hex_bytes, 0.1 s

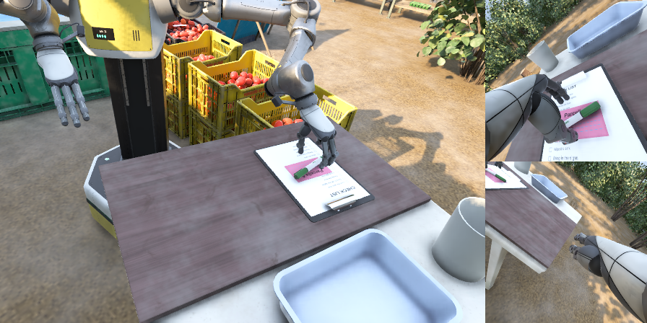R -405 469 749, 0 100 0, 52 0 -85, 40, tips 30 104 102, 29 155 104, 5 166 110, -19 156 105. L 257 560 731, 3 100 -3, -71 5 70, 67, tips 12 -9 134, 26 -92 135, 7 -92 135, -11 -44 71. Camera 635, 6 63 77, 100 -9 0

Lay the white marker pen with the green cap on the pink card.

8008008008008008009EA8008008008008008008008008008008008007FA8347298E87FE7FE554800800800800800800800800800800800800
